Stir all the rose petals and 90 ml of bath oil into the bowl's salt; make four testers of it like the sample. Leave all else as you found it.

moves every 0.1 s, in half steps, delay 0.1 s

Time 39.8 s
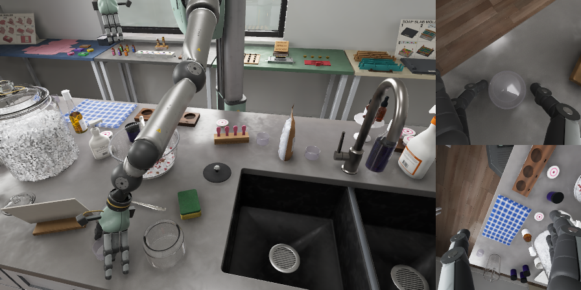C537 R386570551500600501531501405126t500425645i523574647m500574647r477574647e381479625 L415658350458585467438500578069t500546645i523397629m500459647r477399631e476571438

Lt500496500m500505500
Lt500495500m500505500
Lm500505500
Lt500495500m500505500
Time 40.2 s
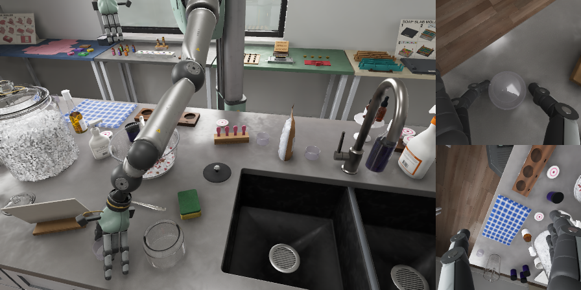C537 R386570551500600501531501405126t500425645i523574647m500574647r477574647e381479625 L415658350458585467438500578061t500542645i523397629m500464647r477399631e476572438

Lt500495500m500505500
Lt500495500m500506500
Lt500495500m500506500
Lt500498500m500503499
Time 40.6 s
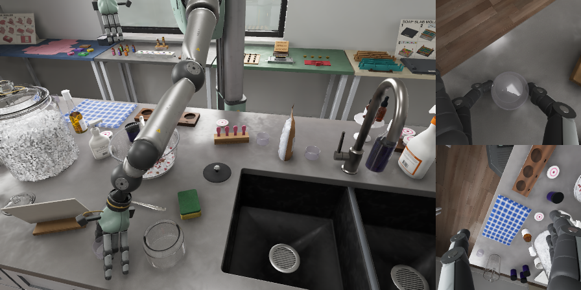C537 R386570551500600501531501405126t500425645i523574647m500574647r477574647e381479625 L415658350458585467438500578051t500538645i523397629m500469647r477399631e476572438

Lt500495499i500503502m500508498r500500499
Lt500492498i500506505m500513496r500504503
Lt500491498i500506505m500514496r500506505
L501494505t500490498i500506505m500514496r500506505
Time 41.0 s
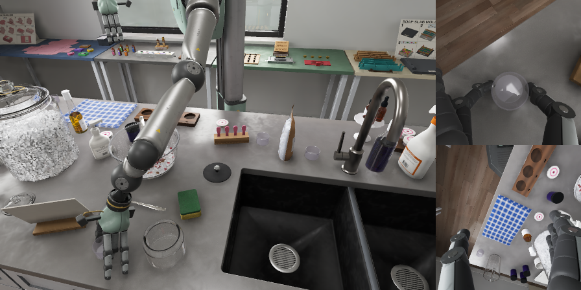C537 R386570551500600501531501405126t500425645i523574647m500574647r477574647e381479625 L415658350458585467438500578049t500537645i523400631m500470647r477402633e476572438

L502494508i500506505m500514497r500504503
Li500507505r500504502
Li500507504r500503502
L502494504
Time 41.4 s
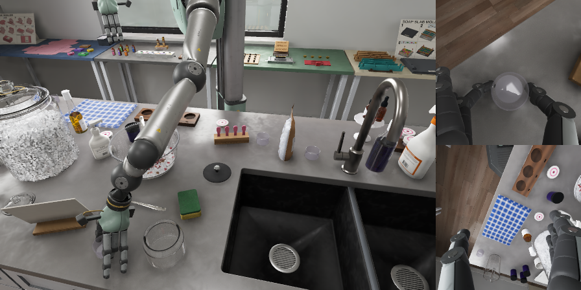C537 R386570551500600501531501405126t500425645i523574647m500574647r477574647e381479625 L415658350458585467438500578048t500537645i523409638m500471646r477410639e477572438

Li500506504r500505503
Li500507504r500504502
hold
Li500503502r500503502
